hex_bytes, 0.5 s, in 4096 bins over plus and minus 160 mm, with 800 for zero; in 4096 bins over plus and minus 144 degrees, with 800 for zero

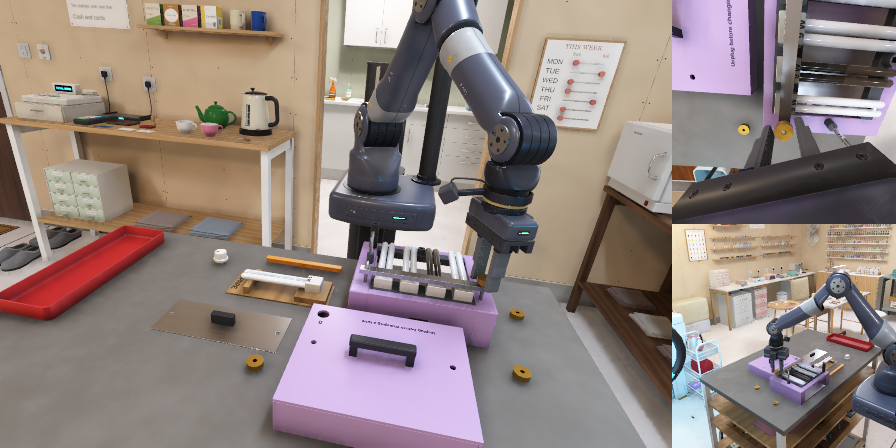R 262 305 531, 0 100 1, -17 -1 98, 32. Base. Camera 1290, 2 39 92, 100 -6 0

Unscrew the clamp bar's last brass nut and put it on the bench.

80A7FD7F98017FDAD9B60800800800
